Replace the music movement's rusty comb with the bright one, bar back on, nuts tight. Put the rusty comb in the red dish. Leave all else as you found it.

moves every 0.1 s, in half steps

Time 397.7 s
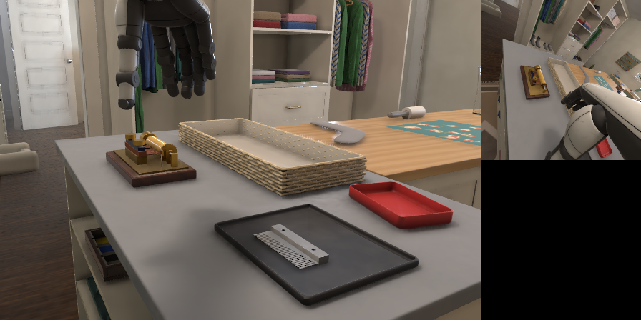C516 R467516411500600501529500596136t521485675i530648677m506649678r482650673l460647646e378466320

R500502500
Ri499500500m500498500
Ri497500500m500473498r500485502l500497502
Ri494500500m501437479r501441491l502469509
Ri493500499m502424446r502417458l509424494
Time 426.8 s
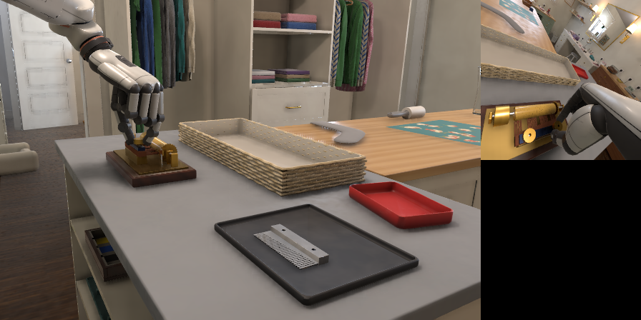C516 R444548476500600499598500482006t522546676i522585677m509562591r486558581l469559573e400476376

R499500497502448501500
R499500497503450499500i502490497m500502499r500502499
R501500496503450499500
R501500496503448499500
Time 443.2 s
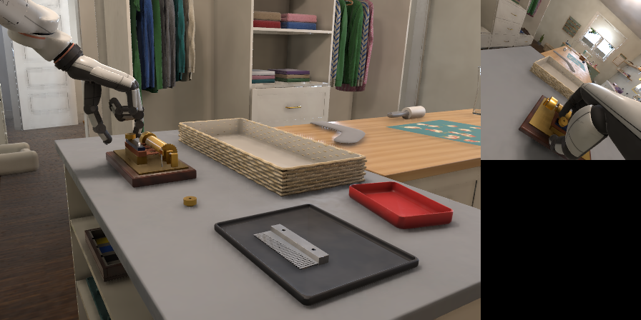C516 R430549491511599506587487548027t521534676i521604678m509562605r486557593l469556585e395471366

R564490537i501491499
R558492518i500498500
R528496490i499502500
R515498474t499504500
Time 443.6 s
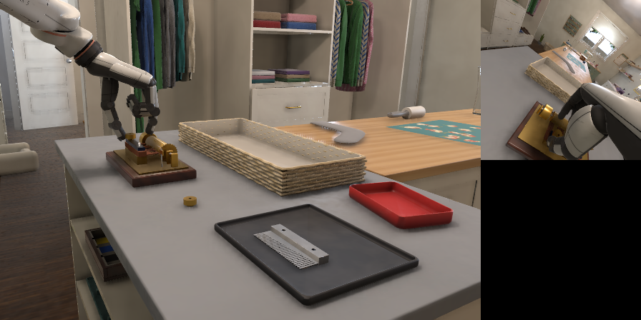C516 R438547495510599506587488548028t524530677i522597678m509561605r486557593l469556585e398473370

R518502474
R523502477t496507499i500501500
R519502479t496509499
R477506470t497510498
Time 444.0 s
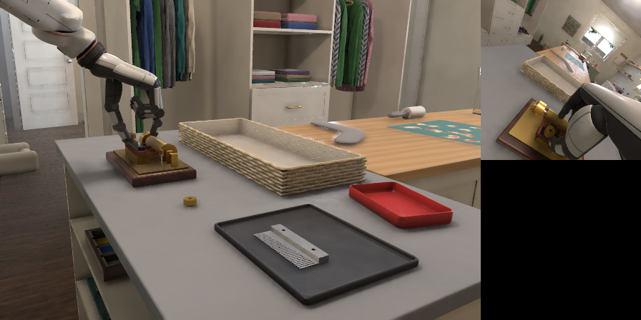C516 R442548491511599506587488548028t520531677i522599678m509562605r486557593l469556585e398471365

R437510461t499508499
R442508479t501500500
R472506505t502497500
R489504519t502496501
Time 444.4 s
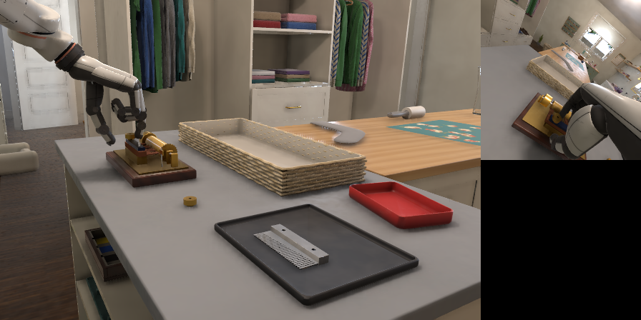C516 R432549487512599507587487548024t521536676i521602678m509562605r486557593l469556585e396469362

R486502520i501496500
R480502518
R484502516i501493500
R524496529i501491499
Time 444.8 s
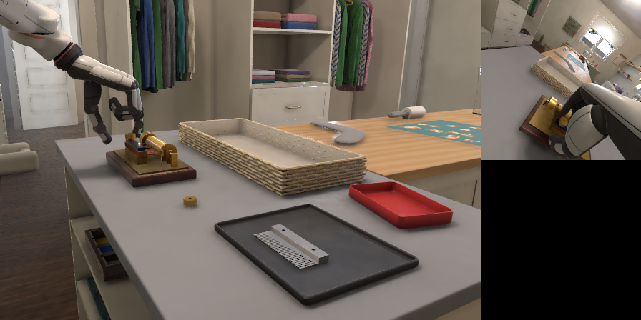C516 R430549492511599506587487548027t521534677i521601679m509561605r486557593l469556585e395471366

R564490537i501491499
R558494518i500498499
R528498490i499502500
R515498474i499503500
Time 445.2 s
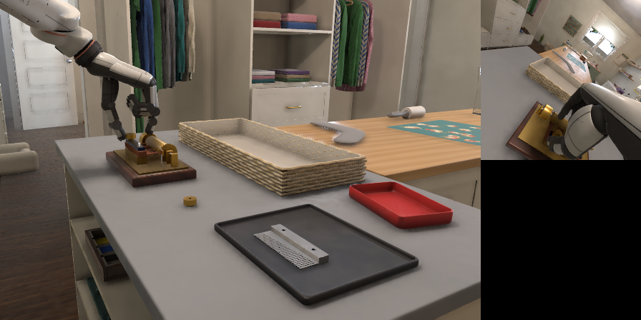C516 R439547495510599506587488548028t525530678i522597678m509562605r486557593l469556585e398473370

R518500474t496505498
R523502477t495507498
R519502479t495509498
R478506468t498509499
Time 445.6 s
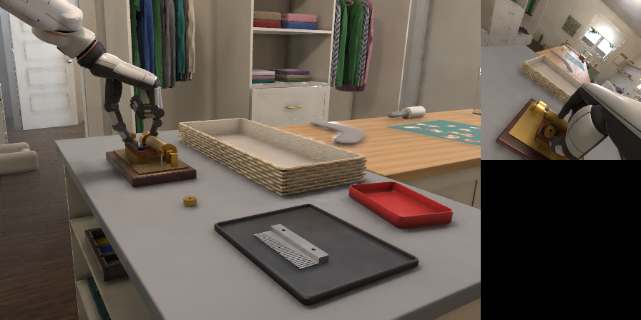C516 R442547491511599506587488548027t519532676i521599678m509562605r486557593l469556585e398471365

R437510461t500507499
R442508479t501500500
R474506506t502497501
R488504518
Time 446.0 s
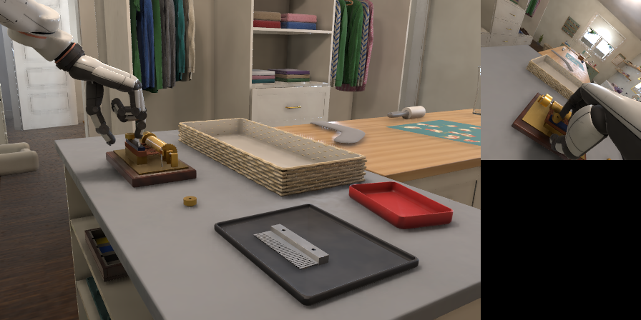C516 R432549487512599507587487548024t520536676i520602678m509562605r486557593l469556585e396469362

R485504521i501497500
R480504518i501495500
R486502517i501493499
R525494527i501491499
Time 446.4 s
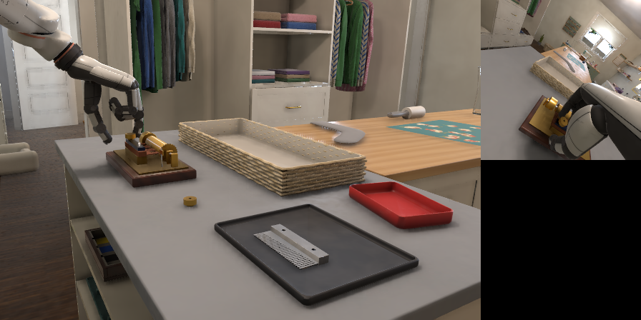C516 R430549491511599506587487548027t521534677i521604679m509562605r486557593l469556585e395471366

R564490537i501491499
R558494518i500498500
R528498490i500502500
R515498474
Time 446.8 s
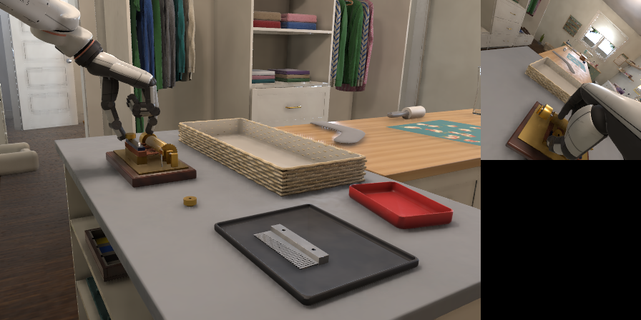C516 R439547495510599506587488548028t525530677i522598678m509562605r486557593l469556585e398473370

R518500474t496505499
R523502477t495507499
R524502480t495509498
R498504479t497510498
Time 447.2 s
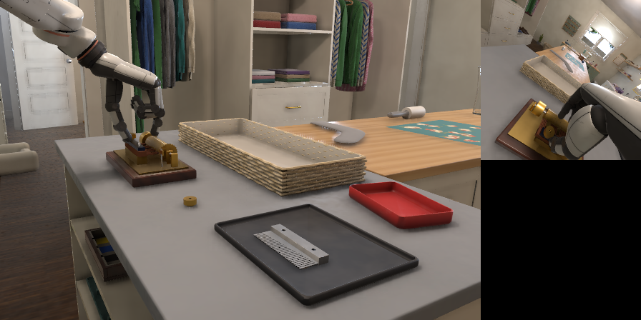C516 R442547490511599506587488548025t519534676i522598678m509562605r486557593l469556585e398471366

R469504478
R470504484t501500500
R488504492t502497501
hold
